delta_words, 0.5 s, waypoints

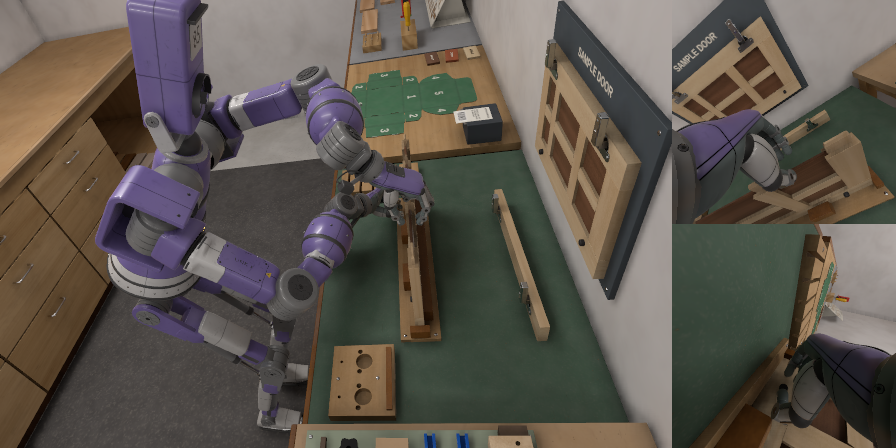R 33 867 972, 88 46 -6, 0 13 99, 11, tips 17 28 107, 18 65 108, 7 43 74, -10 40 66. L 34 644 694, 4 100 0, -100 4 2, 22, tips 15 -28 124, 24 -65 125, 7 -65 125, -10 -40 66. Base. Camera 908, -13 67 73, 98 19 0

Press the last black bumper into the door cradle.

R left 5 up 1 away 1 tipnear 11 ccw 3 tipright 8 close 10t500505500i500491500m500500500r500501499 L right 0 close 1t500501500i500501500m500500500r500500500 B500500500
